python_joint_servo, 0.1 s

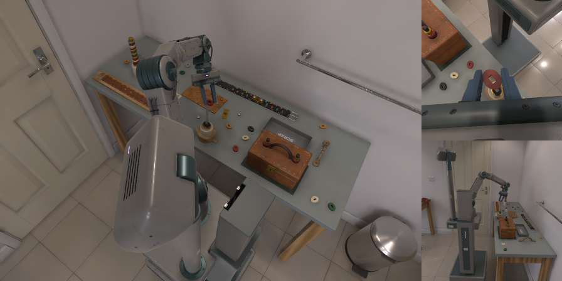R joints 27 36 -43 92 2 93 -37, 241 -372 269, -51 35 -79, 57 82 -1, 29. Torso joints 527. Base. Camera -203 275 1118, 31 -47 -82, -81 -59 3
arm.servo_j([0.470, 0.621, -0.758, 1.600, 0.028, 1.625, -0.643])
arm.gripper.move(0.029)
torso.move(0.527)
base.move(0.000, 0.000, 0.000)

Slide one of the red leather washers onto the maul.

arm.servo_j([0.451, 0.593, -0.762, 1.653, 0.013, 1.597, -0.641])
arm.gripper.move(0.019)
